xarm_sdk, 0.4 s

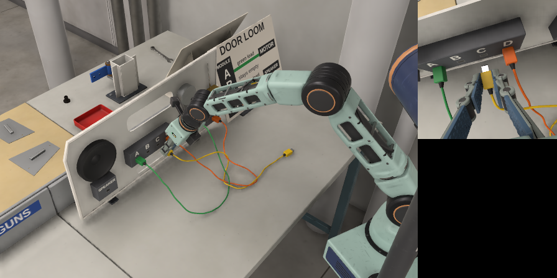R 603 408 157, 48 21 -86, 39 -92 0, 19. Base. Camera -403 759 1113, 68 -33 -65, -44 -90 0
arm.set_servo_cartesian([602.9, 407.6, 156.9, -179.7, -31.2, 22.9])
arm.set_gripper_position(116)
base.move(0.0, 0.0, 0.0)

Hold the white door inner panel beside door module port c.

arm.set_servo_cartesian([613.5, 410.1, 158.6, -179.7, -31.4, 22.8])
arm.set_gripper_position(1)
